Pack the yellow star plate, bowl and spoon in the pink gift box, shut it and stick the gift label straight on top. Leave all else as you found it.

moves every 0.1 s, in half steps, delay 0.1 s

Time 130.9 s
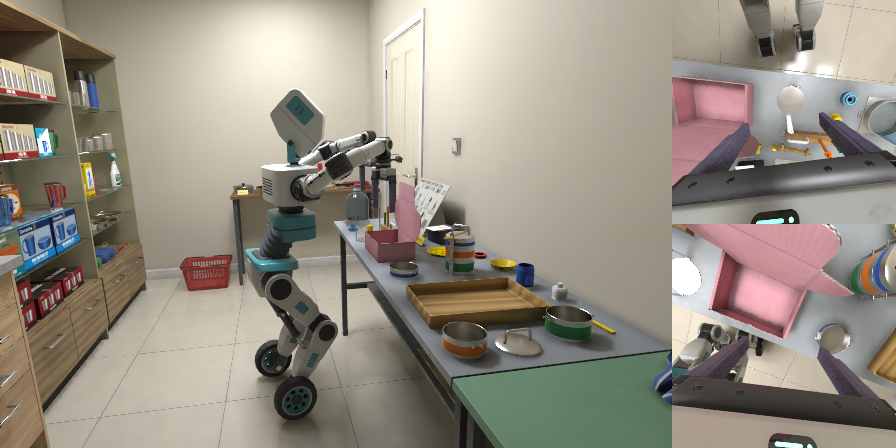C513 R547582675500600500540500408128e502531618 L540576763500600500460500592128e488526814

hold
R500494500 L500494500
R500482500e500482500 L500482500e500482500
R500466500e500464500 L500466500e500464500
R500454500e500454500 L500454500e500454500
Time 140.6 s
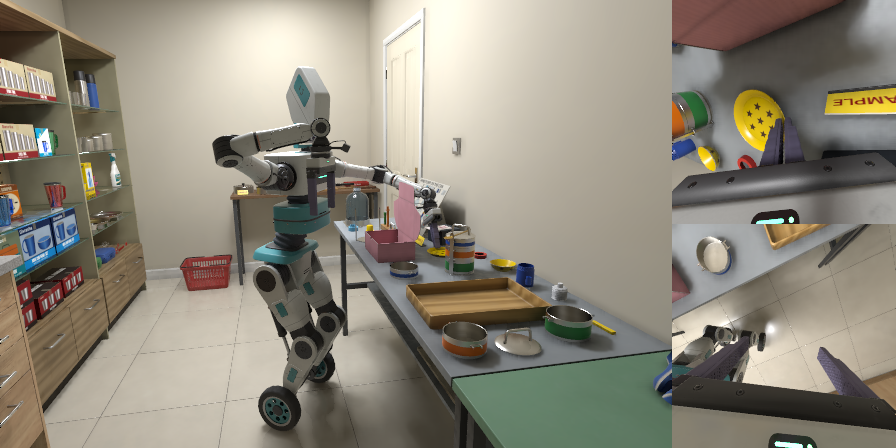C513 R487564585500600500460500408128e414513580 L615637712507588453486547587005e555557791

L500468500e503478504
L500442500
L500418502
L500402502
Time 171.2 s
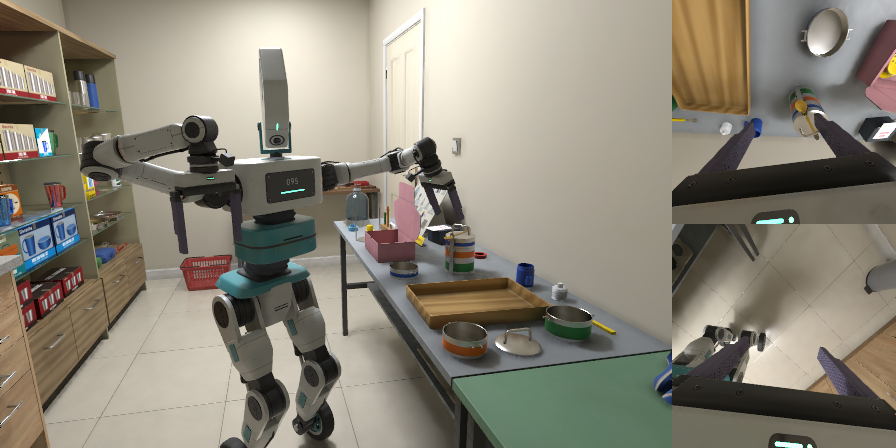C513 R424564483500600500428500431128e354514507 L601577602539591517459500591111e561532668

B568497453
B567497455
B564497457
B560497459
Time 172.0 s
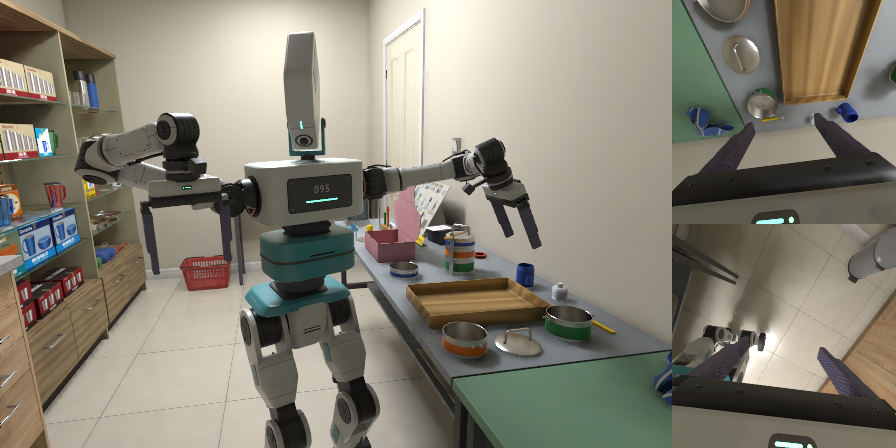C513 R425565447500600500413500452128e363514488 L626578518542591507483500599111e605532590

B530499479
B523500484
R502498502 L501500504 B516500489
B508500495
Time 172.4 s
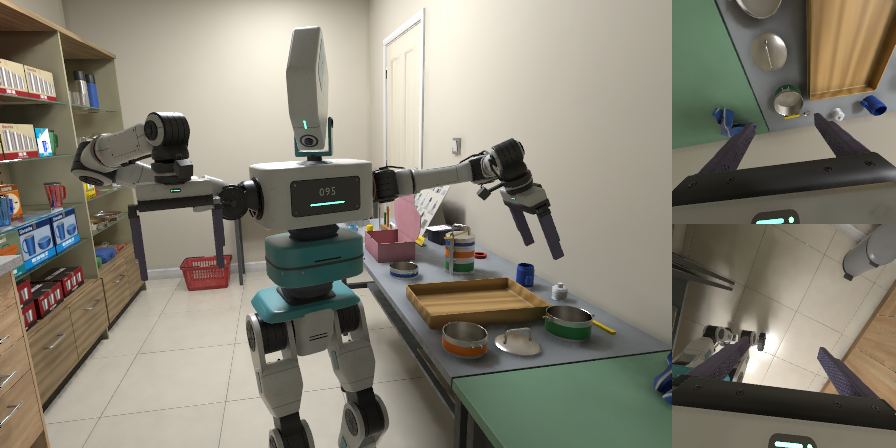C513 R423565439500600500410500457128e364514483 L629578498542591505489500599111e613532569

hold
hold
hold
hold
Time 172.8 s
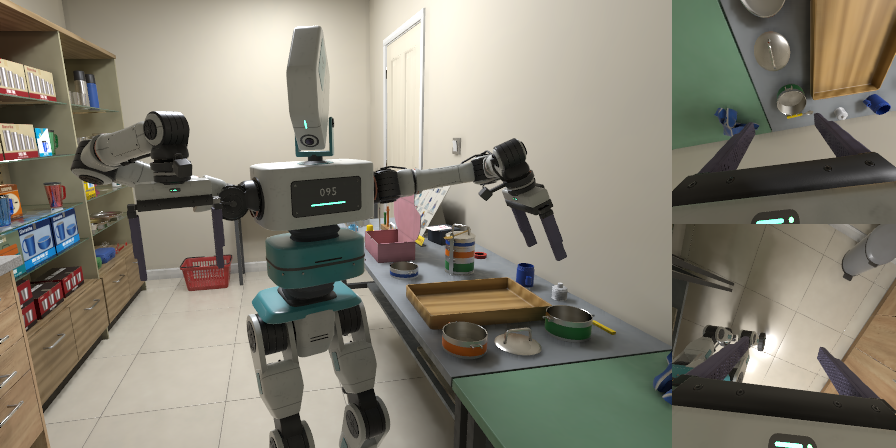C513 R423564439500600500410500457128e365513482 L629578497542591504490500599111e614532566

L502502500500498500460
L512510508494488503460
L527522515489476508460
L549542525482456513500
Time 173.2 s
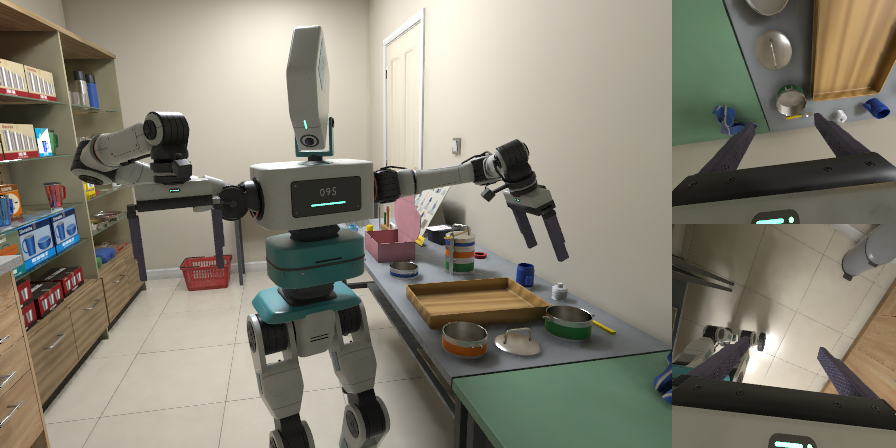C513 R423565438500600500410500457128e365513482 L631579498540591504484503599111e614533567

L567560534473438519500
L578568538470430522460
L583568540468426522461
L582568538468426522500
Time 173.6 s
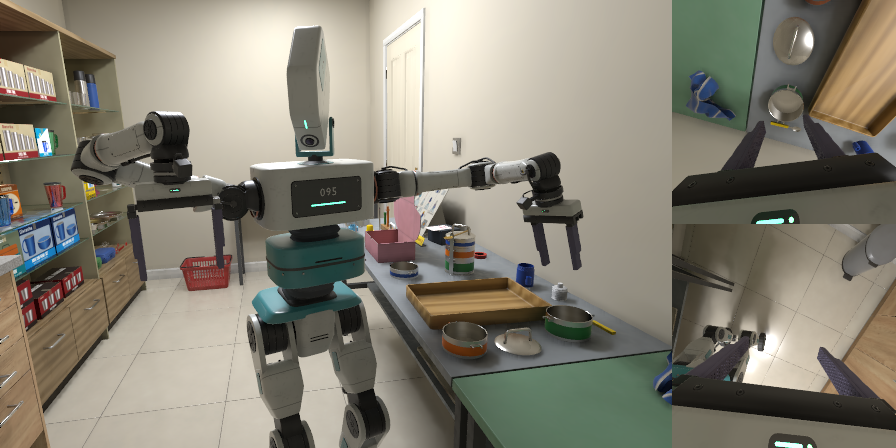C513 R423564438500600500410500457128e365513482 L646592506524597501440514579071e614538576

L584568537468426522500
L584568537466426523500
L586568535466424523500
L584566533468426522500
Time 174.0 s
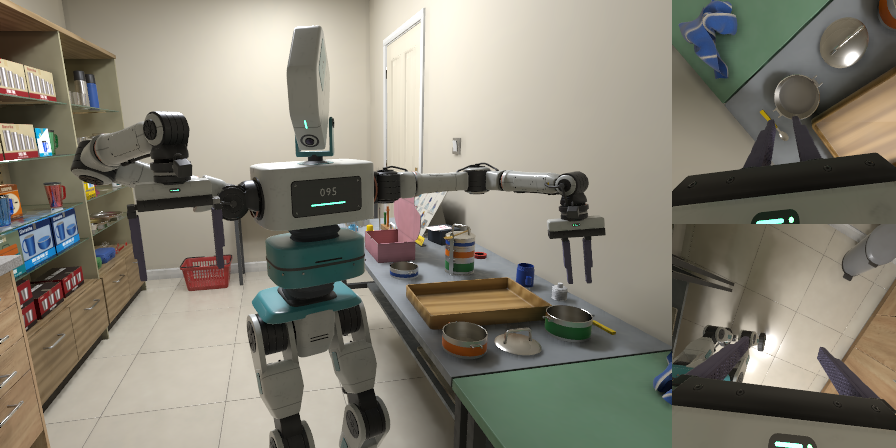C513 R423564438500600500410500457128e365513482 L664607514510599486405513529032e613542583

L579560530471432520500
L561544523478450514500
L539528513485468509500
L519512505493484503500
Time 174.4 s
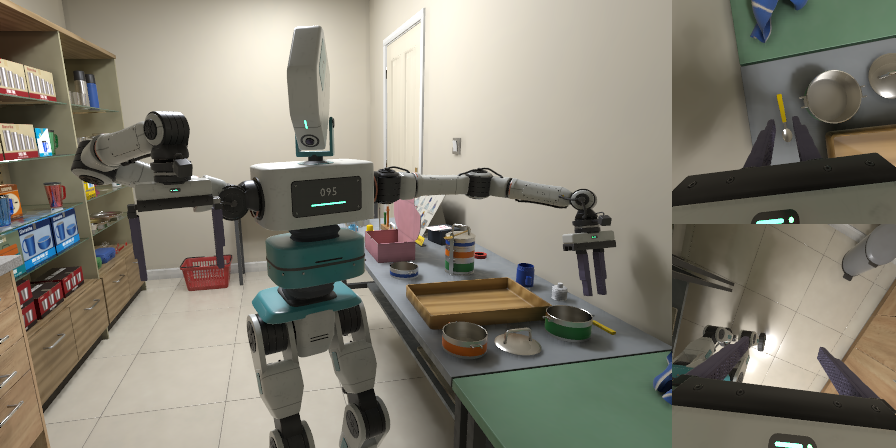C513 R423564438500600500410500457128e365513482 L679619520506596471401501483032e613545582

hold
hold
hold
hold
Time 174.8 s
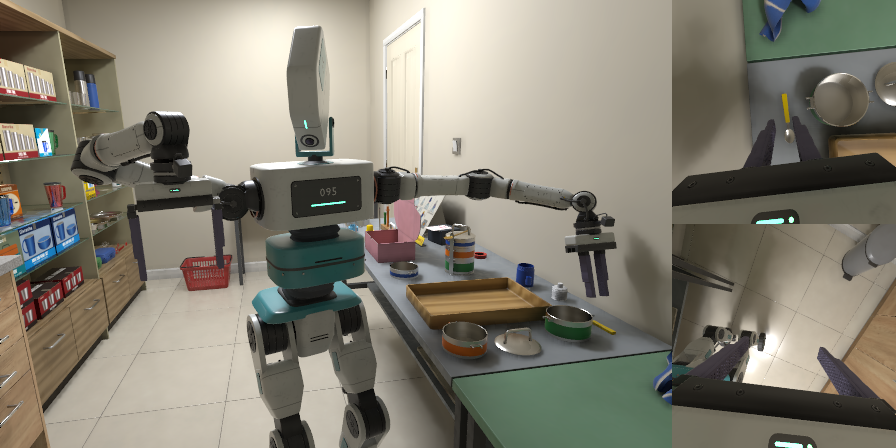C513 R423564438500600500410500457128e365513482 L680619521506595470402500479032e613546581

hold
L498502500
hold
L498502500
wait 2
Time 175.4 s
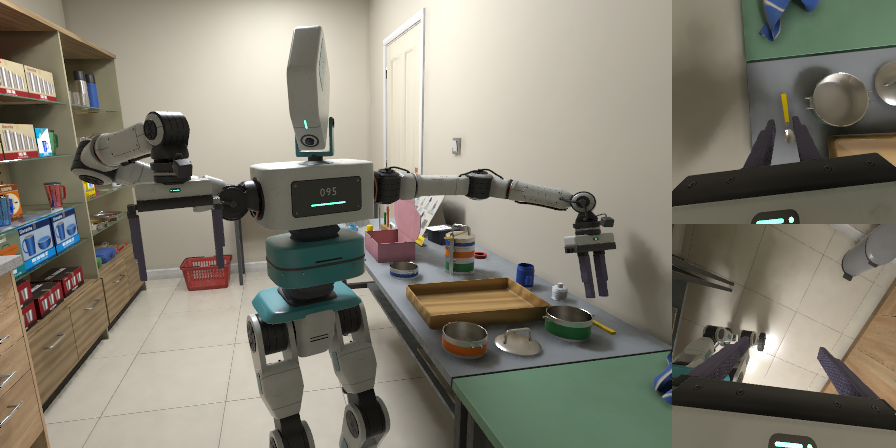C513 R423564438500600500410500457128e365513482 L680620521506595470402500479032e613546581

hold
L499514496
L500532490
L499552482
L498564478e506516466
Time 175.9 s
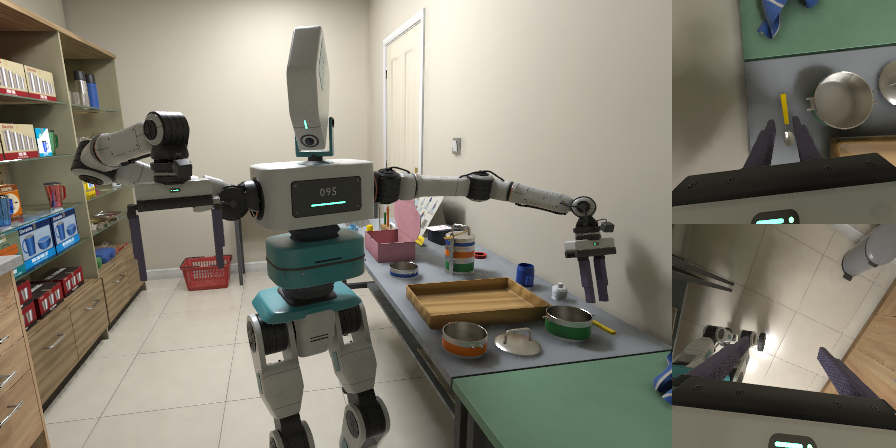C513 R423564438500600500410500457128e365513482 L680624519506595470402500479032e613547580

L500560480
L501544484
L500534490
L501526492
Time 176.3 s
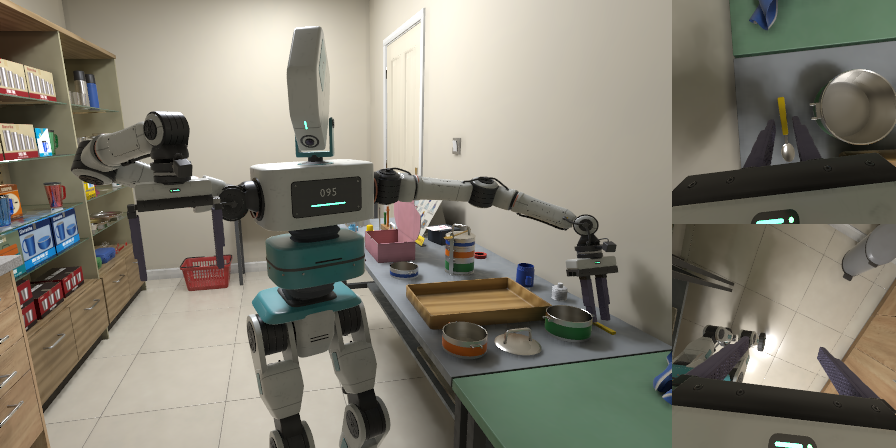C513 R423564438500600500410500457128e365513482 L680636515506595470402500479032e614551573

L501514496
hold
hold
L500502500500502500474
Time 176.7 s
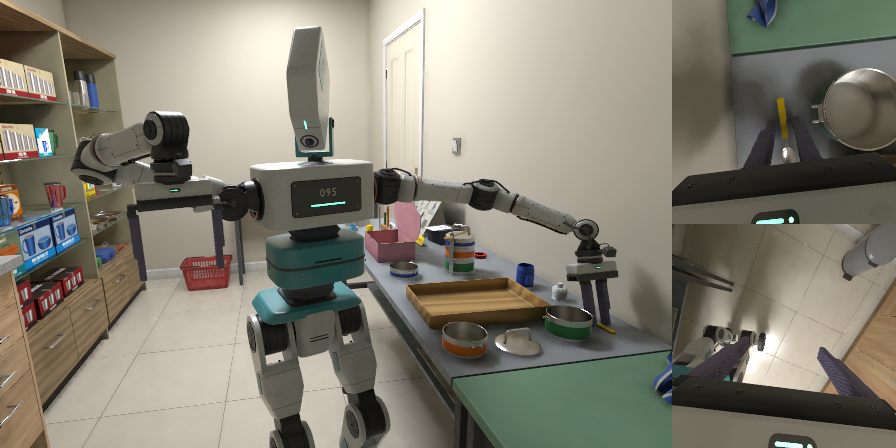C513 R423564438500600500410500457128e365513482 L680639515506595470402500479032e614552571

hold
hold
hold
hold
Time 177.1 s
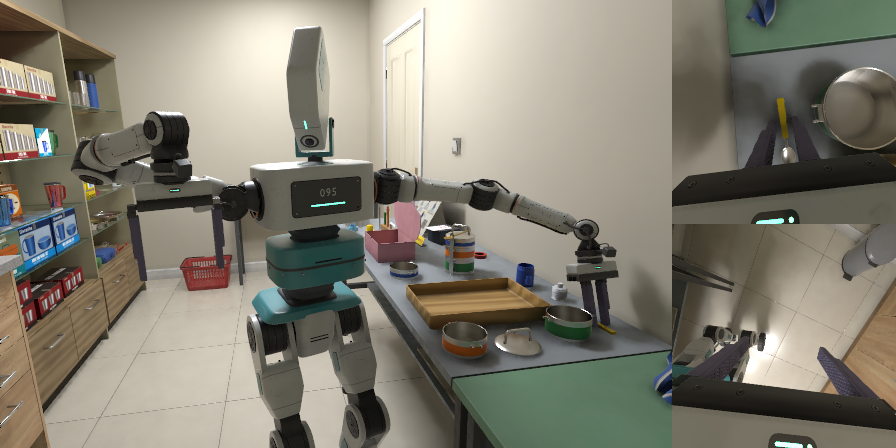C513 R423564438500600500410500457128e365513482 L680639515506595470402500480018e614552571

hold
hold
hold
L500490498
L500468498
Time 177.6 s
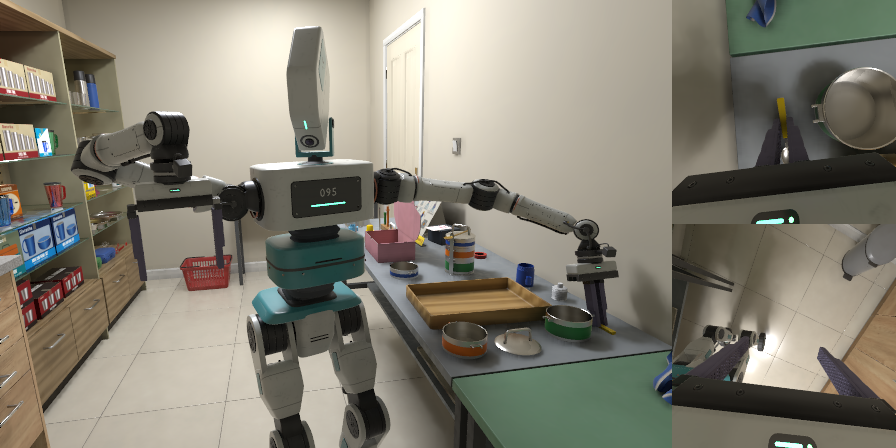C513 R423564438500600500410500457128e365513482 L680639515506595470402500480012e614552571

L502436500
L500410500
L495396497
L486392490
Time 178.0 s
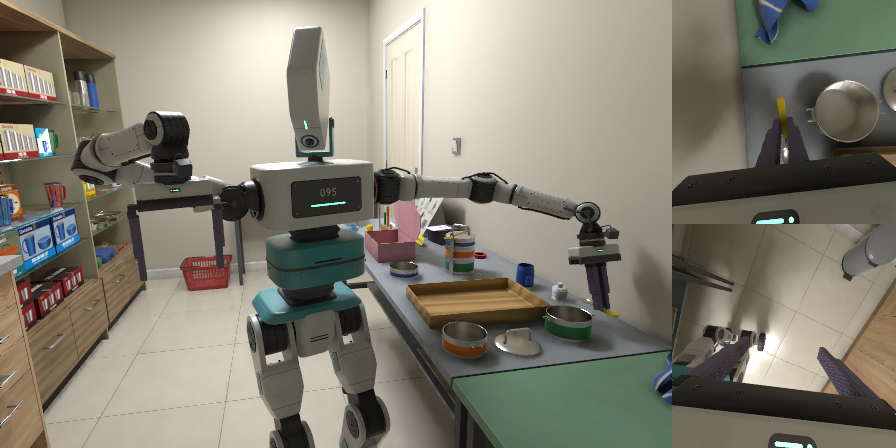C513 R423564438500600500410500457128e365513482 L680623514506595470402500480012e614548575

L476392482
L467390474
L459390467
L457392465
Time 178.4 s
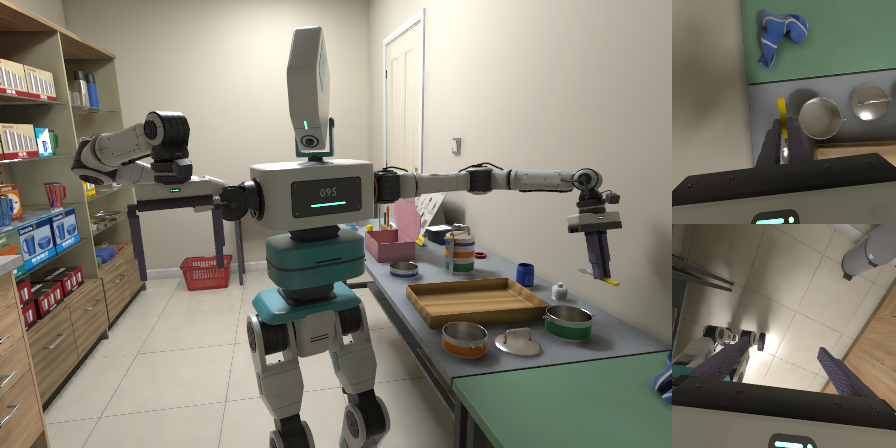C513 R423564438500600500410500457128e365513482 L674599510507595470402500480012e614542579

L457392463e499468486
L456392461
L461406467
L471430477
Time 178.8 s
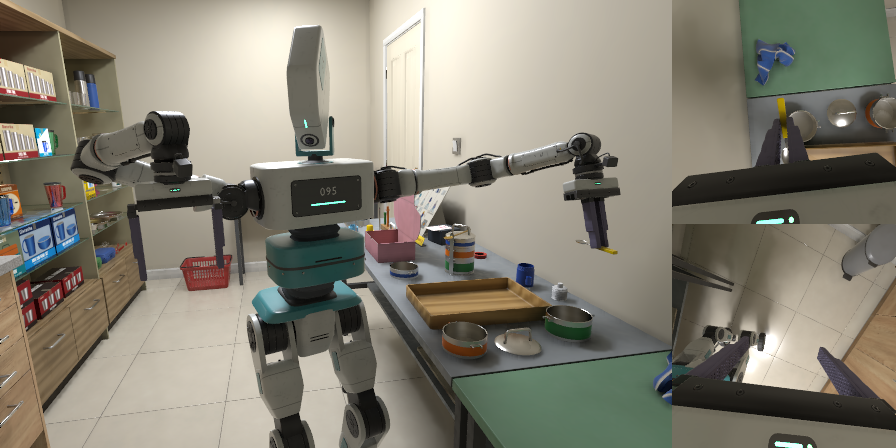C513 R423564438500600500410500457128e365513482 L665575502506595469402500480012e614535577

L483458487
L493484493
hold
L500502500
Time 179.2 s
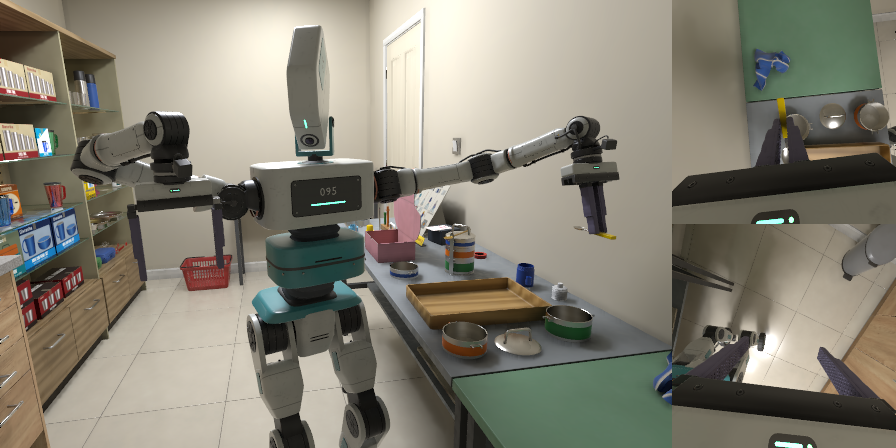C513 R423564438500600500410500457128e365513482 L662568499506595470402500480012e614532573

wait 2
B499500499
B493500494
B481500485
B468501473
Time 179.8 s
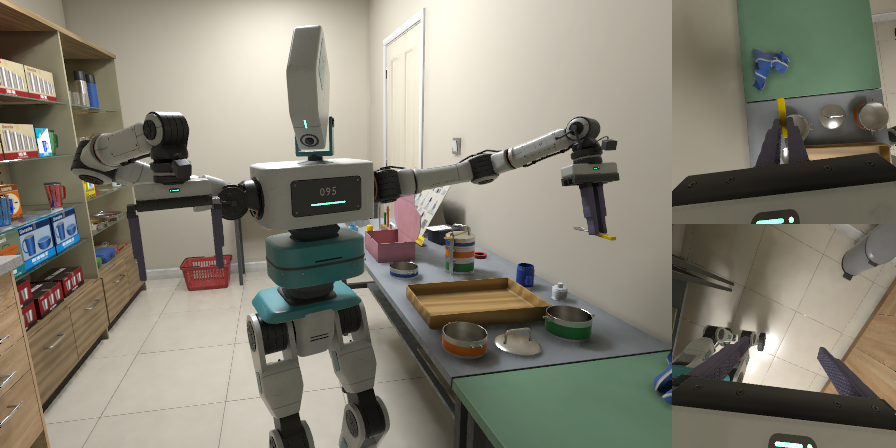C513 R422565439500600500409500458128e364513484 L661568499506595470402500481012e613532574

L496494503 B456501463
R497498505 L498496500 B447502456
B441503451
B438503448
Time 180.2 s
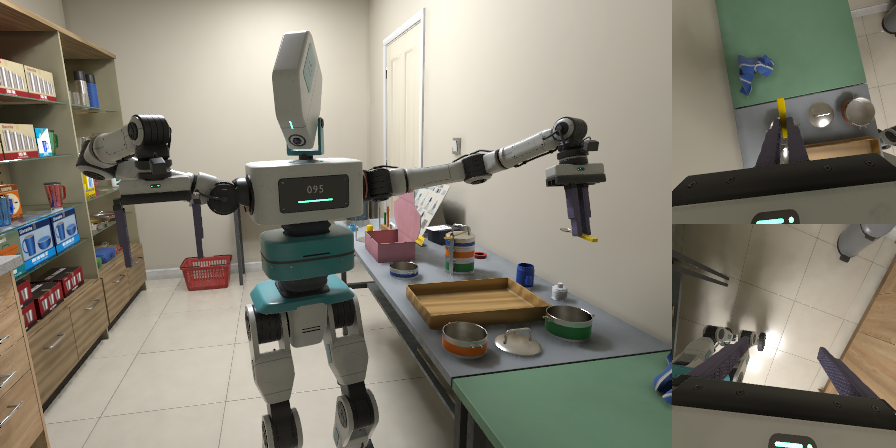C513 R404565462500600500405500467128e350513513 L647568496503595469400500491012e608532575

L500500500 B438503448
B442503450
B449502456
R502500498 B458502464
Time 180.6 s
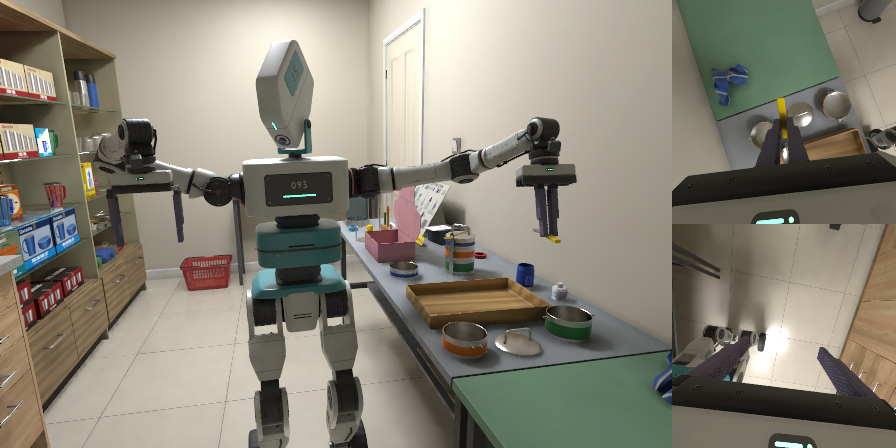C513 R381564500500600500402500483128e336514558 L626568495498595469400500507012e600532580

B469501473
L502502500 B481500483
R501502496 L504502499 B492500495
R501502496 B495500506
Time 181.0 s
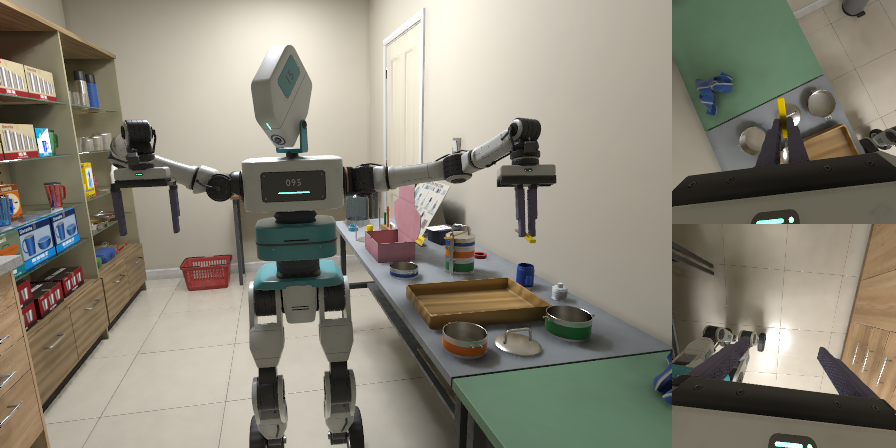C513 R371564523500600499400500491128e331514584 L615568496495595469401500515012e596532582

B489500516
B479499525
R501498504 L501496508 B470499533
L501498506 B463499542
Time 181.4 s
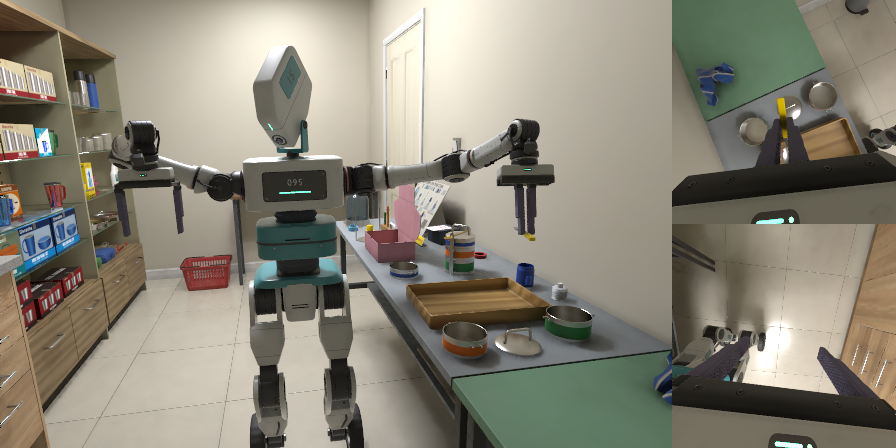C513 R374565523500600500401500487128e332513583 L620568507496595470401500511012e597532593

B456498550
L501500504 B450497557
R500498502 B445497563
B440497568
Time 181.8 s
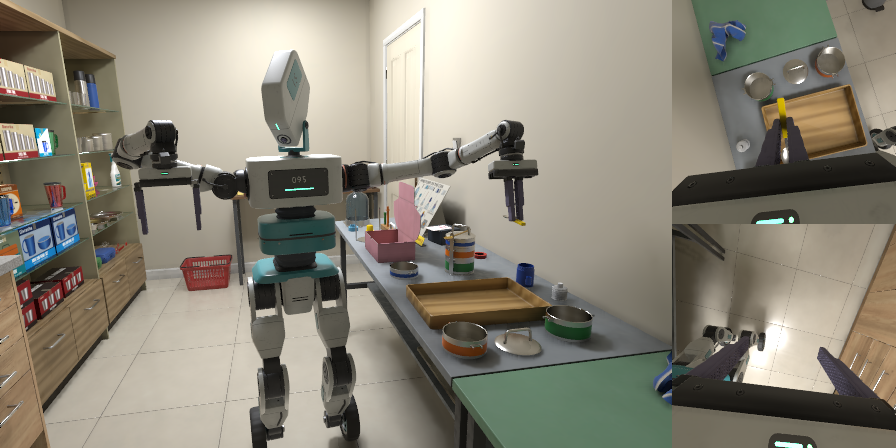C513 R385565529500600500404500473128e335513583 L631568551501595469400500496012e595532632

B436496573
L500500502 B433495577
B432495579
B430495580
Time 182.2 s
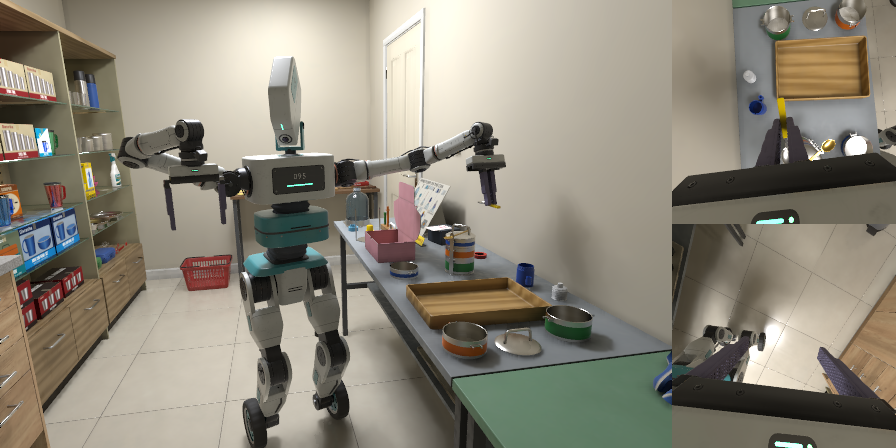C513 R400564542500600500412500452128e339512583 L634568617508595470403500475012e582532688

B430495581
L498498500 B431494580
L498498500502498500500 B433495578
B435495575
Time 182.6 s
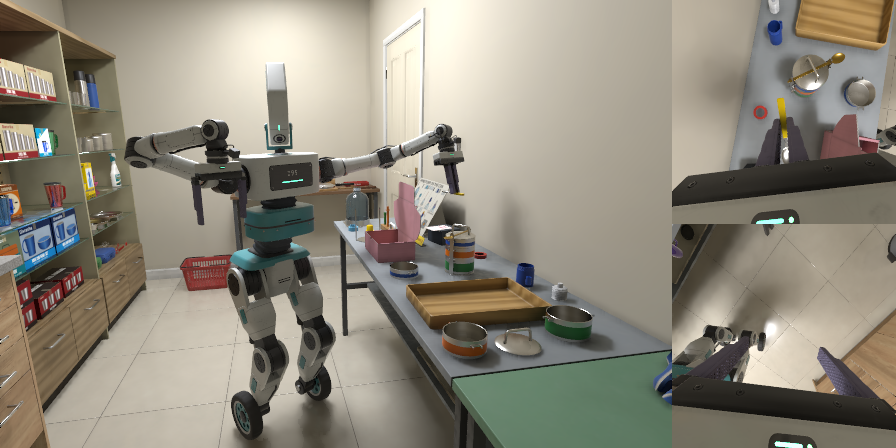C513 R412564559500600500426500432128e343512584 L621568689515595472412500452012e553532745

B438496571
L500500498 B443497565
B448497559
B454497553
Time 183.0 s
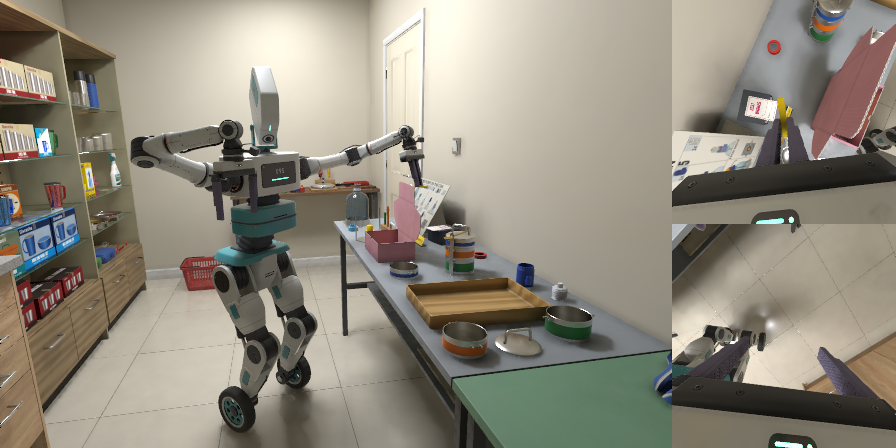C513 R419564577500600500443500418128e346512585 L595568749521595477426500433012e516532789

B461498546
R500502498 L502500498 B468499538
B475500529
L503500495 B483500519
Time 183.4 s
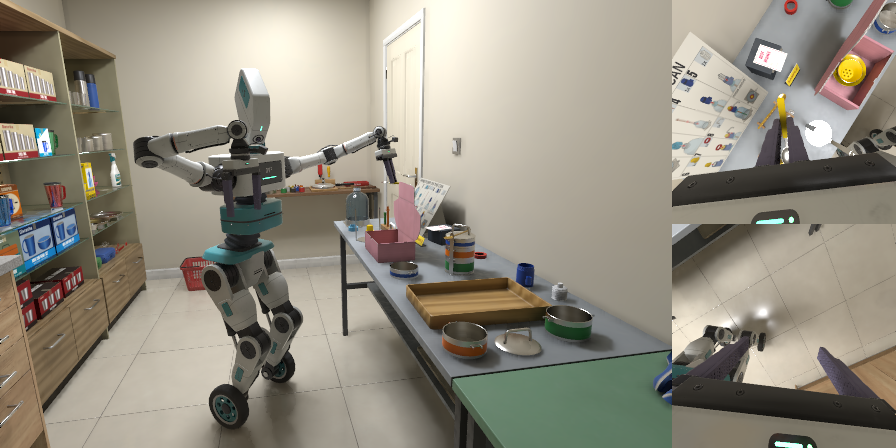C513 R422564588500600500455500411128e348512587 L571568784524595480436500423012e488532812

R500500498 B491500510
L503502495500502500500
hold
hold
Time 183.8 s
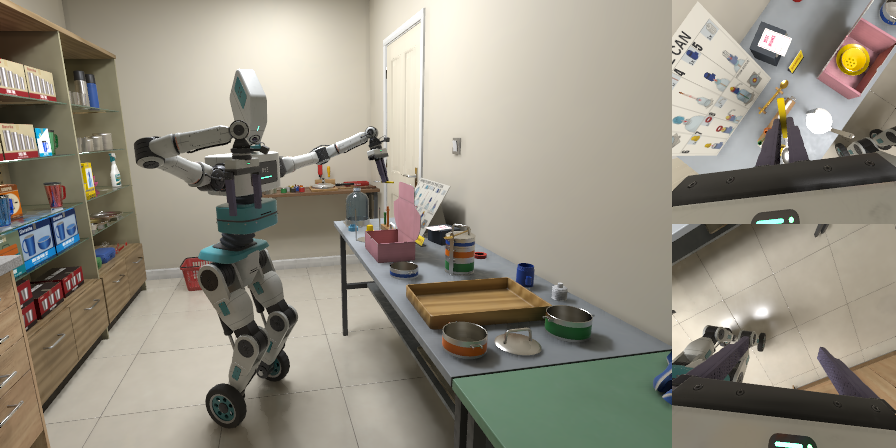C513 R422564592500600500459500409128e349513587 L564568792524595481438500421012e480532818

hold
hold
L494510481500494500500
L486520460500486500500
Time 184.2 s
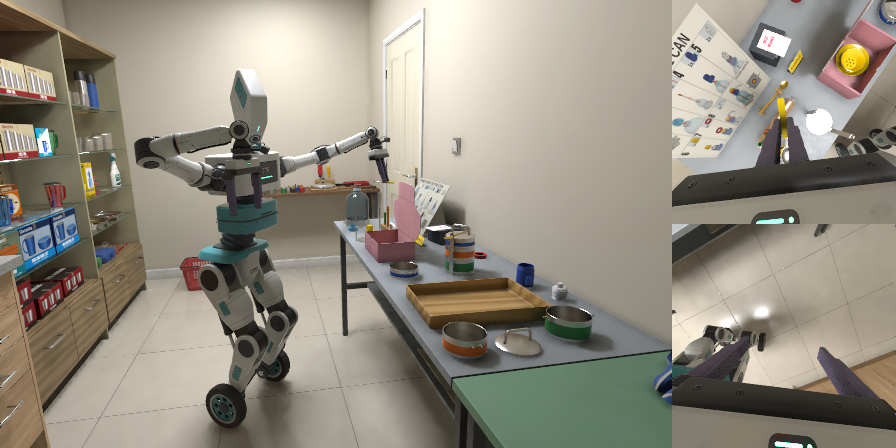C513 R422564591500600500459500409128e349513587 L565568791524595481439500421012e480532817

L474530436500474500500
L460536416500464500500
L450540408500458500500
L446540406498456502500
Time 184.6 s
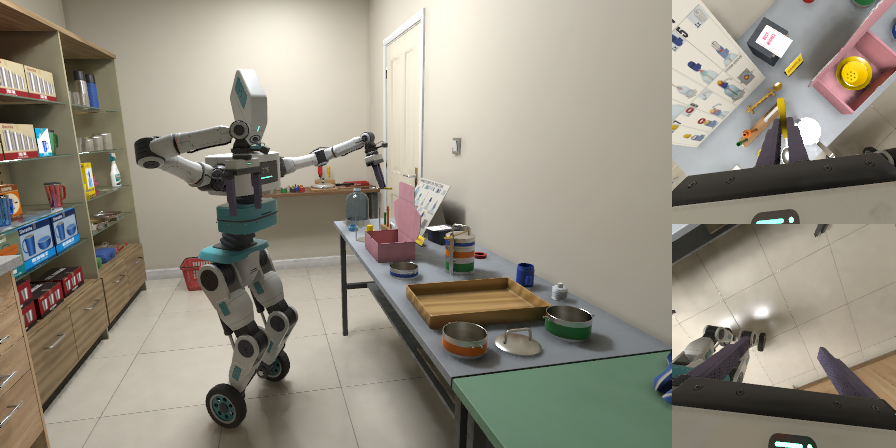C513 R422564592500600500459500409128e349513587 L558575776529595488457501410012e478535820

L454542405496458503500
L464548403498460500500
L478554402500464500500e542496453
L492560402498468500500e549492438
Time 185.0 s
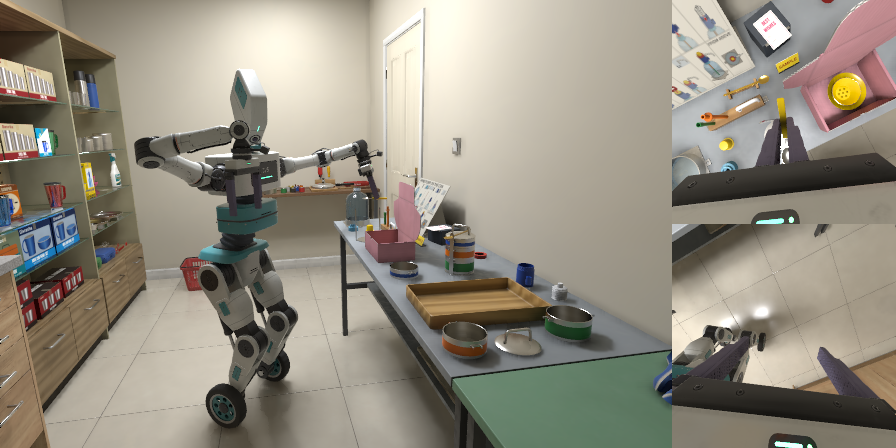C513 R422564592500600500459500409128e349513587 L549585755531595497487501401012e481536817

L506564403498472500500e552498427
L515566408498476500500e552514419
L520568409498480500500e547520416
L523566414498482498500e541518413
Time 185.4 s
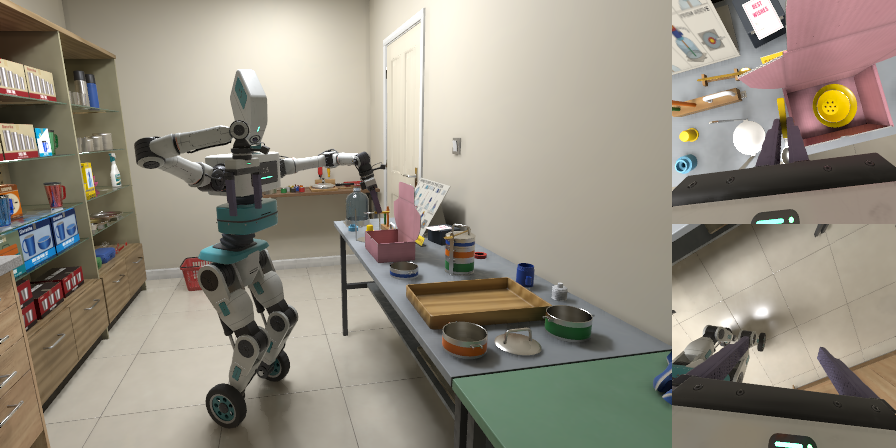C513 R422564591500600500459500409128e349513587 L551599734530595502507500400012e493536801

L520552433500486498500
L514534455500492498500
L506516479
L503504493
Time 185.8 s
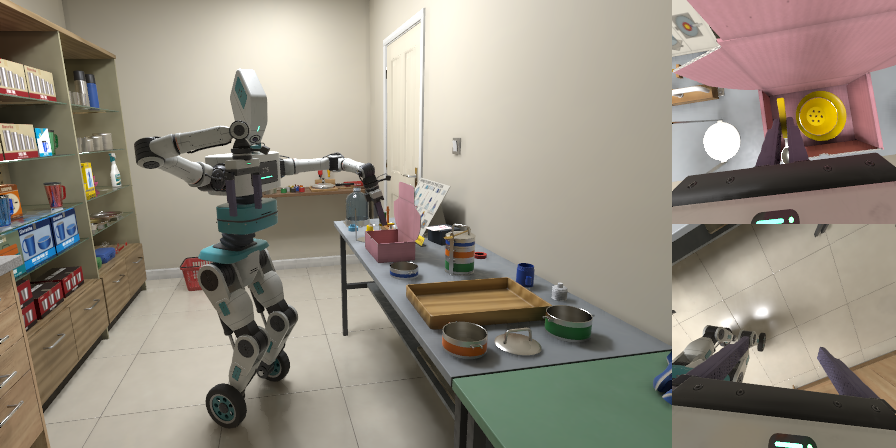C513 R422564591500600500459500409128e349513587 L554610721530595505516500401012e499540785

hold
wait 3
L502498502
hold
hold
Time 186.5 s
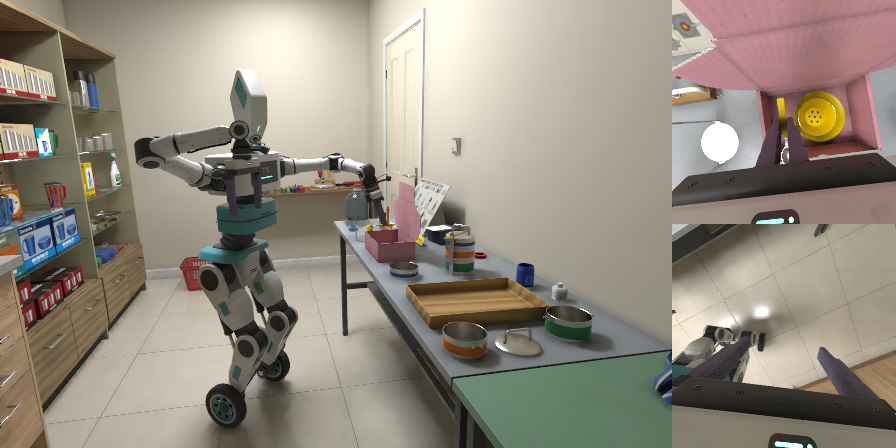C513 R422564592500600500459500409128e349513587 L555609721531595505515500401012e500540785

hold
L511522502
L519546503
L517574503
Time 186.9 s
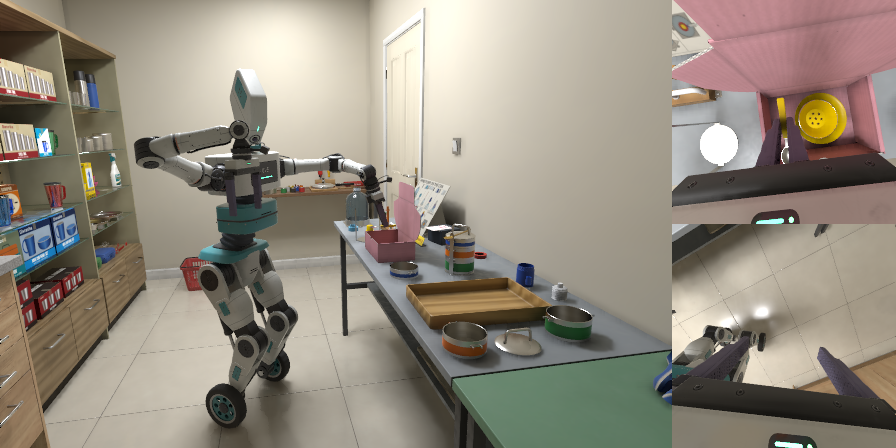C513 R422564592500600500459500409128e349513587 L556613722531595505516500401012e500541784

L510590500
L504590501
L500576500
L500554500
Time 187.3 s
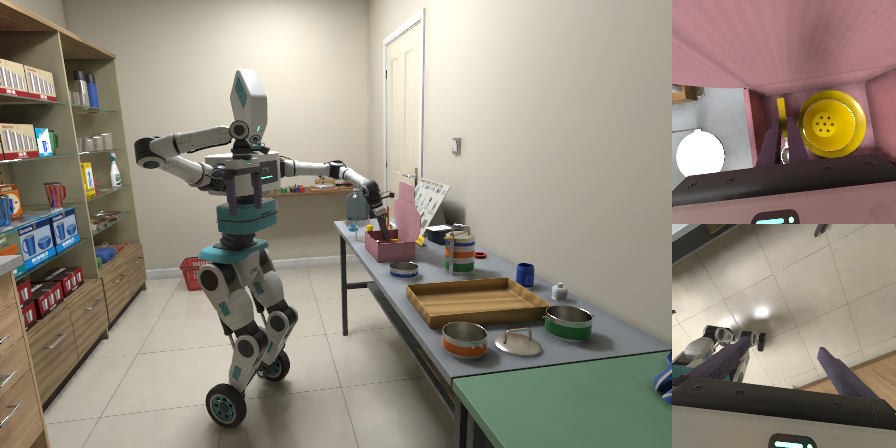C513 R422564592500600500459500409128e349513587 L558631722530595505516500401012e500549782

L500534500500498500510
L500516500
hold
hold
